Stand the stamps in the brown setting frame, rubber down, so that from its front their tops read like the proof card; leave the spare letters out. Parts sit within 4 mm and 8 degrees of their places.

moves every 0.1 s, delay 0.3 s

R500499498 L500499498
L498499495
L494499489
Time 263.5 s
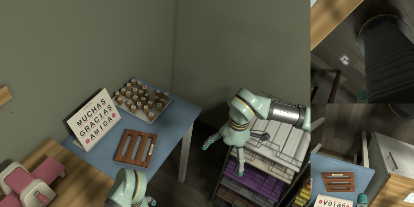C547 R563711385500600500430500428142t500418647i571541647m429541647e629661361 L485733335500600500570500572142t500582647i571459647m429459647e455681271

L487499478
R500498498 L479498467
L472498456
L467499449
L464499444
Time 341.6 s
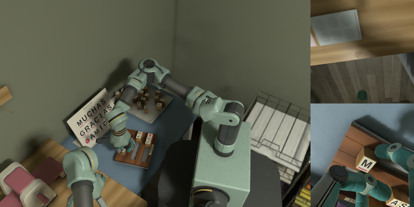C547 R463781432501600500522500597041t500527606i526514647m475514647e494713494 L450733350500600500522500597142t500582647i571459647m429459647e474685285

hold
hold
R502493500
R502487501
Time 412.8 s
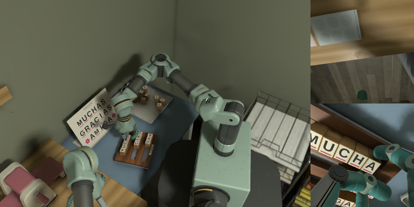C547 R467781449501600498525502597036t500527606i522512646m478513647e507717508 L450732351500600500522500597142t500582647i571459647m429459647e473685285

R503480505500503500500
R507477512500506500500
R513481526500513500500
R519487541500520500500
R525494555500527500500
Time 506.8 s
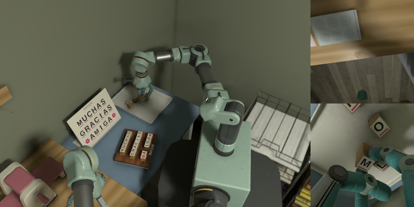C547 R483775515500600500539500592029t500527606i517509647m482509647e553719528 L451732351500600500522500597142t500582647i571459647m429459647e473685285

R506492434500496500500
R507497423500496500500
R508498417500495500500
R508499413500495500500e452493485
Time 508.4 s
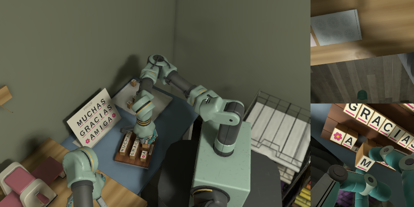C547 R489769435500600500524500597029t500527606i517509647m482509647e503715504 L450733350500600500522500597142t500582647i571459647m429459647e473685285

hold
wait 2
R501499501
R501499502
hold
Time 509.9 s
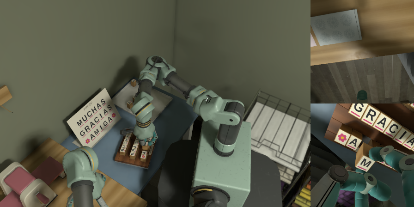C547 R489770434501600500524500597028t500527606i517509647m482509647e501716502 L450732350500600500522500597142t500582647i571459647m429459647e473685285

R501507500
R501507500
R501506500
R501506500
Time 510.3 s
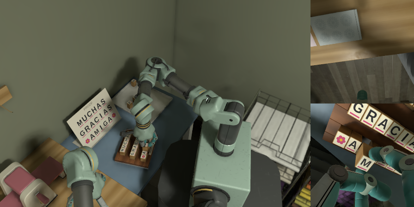C547 R489773434502600500524500597029t500527606i517509647m482509647e501718502 L450732350500600500522500597142t500582647i571459647m429459647e473685285

R502506500
R502507500
R502507500
R501507500
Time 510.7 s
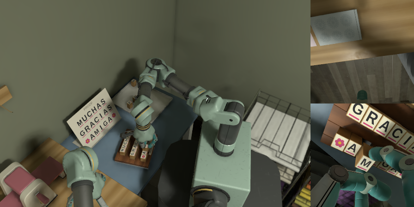C547 R489775434502600500524500597029t500527606i517509647m482509647e501720502 L450732350500600500522500597142t500582647i571459647m429459647e473685285

R501506500
R501506500
R501506500
R501506500
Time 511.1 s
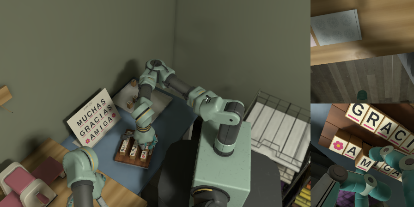C547 R489778434502600500524500597029t500527606i517509647m482509647e501721502 L450732350500600500522500597142t500582647i571459647m429459647e473685285

R501506500
hold
R501502500
hold
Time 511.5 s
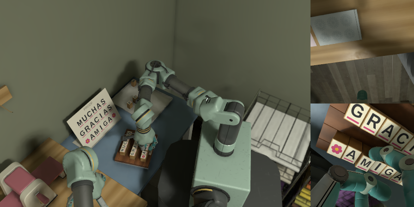C547 R489780434502600500524500597029t500527606i517509647m482509647e501723502 L450732350500600500522500597142t500582647i571459647m429459647e473685285

hold
Ri503502500m496502500
Ri506504500m493504500
Ri509505500m491505500
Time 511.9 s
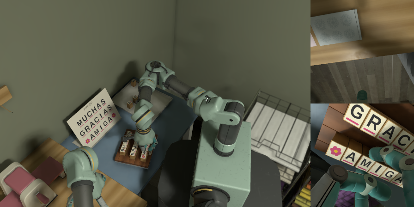C547 R489781434502600500524500597029t500527606i517509647m482509647e501724502 L450732350500600500522500597142t500582647i571459647m429459647e473685285

Ri507504500m494504500
Ri501501500m500501500
Ri497499500m504499500
Ri494498500m504498500
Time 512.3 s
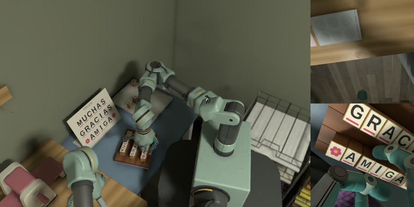C547 R489781434502600500524500597038t500527606i523512647m475513647e501724502 L450732350500600500522500597142t500582647i571459647m429459647e473685285

Ri496498500
Ri499500500
hold
hold
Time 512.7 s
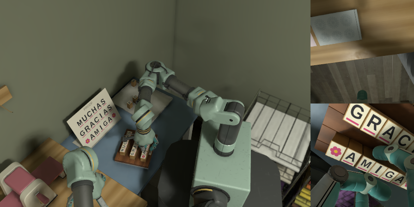C547 R489781434502600500524500597035t500527606i521512647m478512647e501724502 L450732350500600500522500597142t500582647i571459647m429459647e473685285

R501494500i501501500
R501489500
R501483500m500500499
R501479500
R502475499500496500500
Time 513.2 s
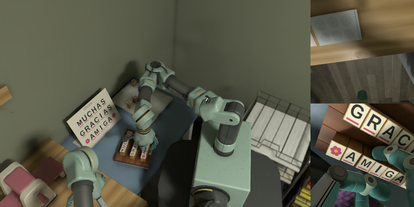C547 R489780434502600500524500597035t500527606i521512647m478512647e501724502 L450732350500600500522500597142t500582647i571459647m429459647e473685285

R503473498500490500500
R506471495500479500500
R509470493500469500500
R512469490500459500500
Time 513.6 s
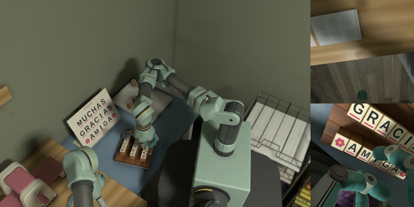C547 R489774434502600500522500598035t500527606i521512647m478512646e501719502 L450732350500600500522500597142t500582647i571459647m429459647e473685285

R513469489499453500500
R514469489499449500500
R515470490500447500500
R515471491500446500500
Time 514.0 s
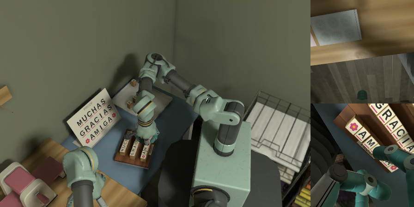C547 R492764431502600501486500599035t500527606i521512647m478512646e500711500 L450732350500600500522500597142t500582647i571459647m429459647e473685285

R514472491500446500500
R513474492499445500500
R512476492499446500500
R511478493499447500500
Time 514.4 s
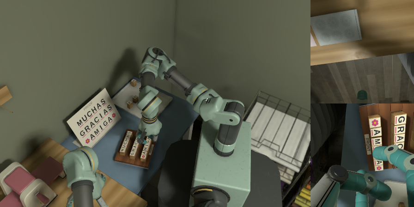C547 R496755428501600501433500574035t500527606i521512647m478512646e500701497 L450732350500600500522500597142t500582647i571459647m429459647e473685285

R510480494499450500500
R509482495499454500500
R508485495500460500500
R506489496500469500500
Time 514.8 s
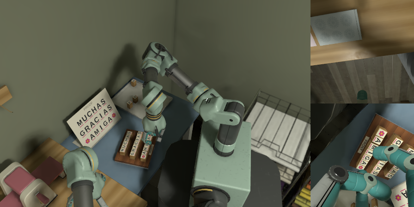C547 R499747425500600501403500523035t500527606i521513647m478512646e501693495 L450732350500600500522500597142t500582647i571459647m429459647e473685285

R504492497500478500500
R503496499500487500500
R502497500
hold
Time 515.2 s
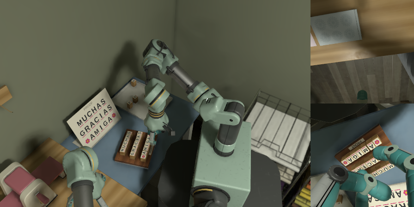C547 R501743424500600500402500480035t500527606i521512647m478512646e502689493 L450732350500600500522500597142t500582647i571459647m429459647e473685285

R501499500
hold
hold
Rt500470532
Rt500445540i508504500m493505500
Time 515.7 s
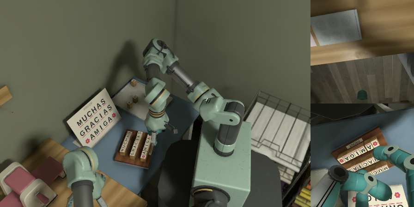C547 R502742423500600500404500472035t500527606i521513647m478512646e502688493 L450732350500600500522500597142t500582647i571459647m429459647e473685285

Rt500440533i515508500m486509500
Rt500451513i519511500m480512500
Rt500467504i523513500m476514500
Rt500470501i525514500m475514500
Rt500469500i524514499m479512500
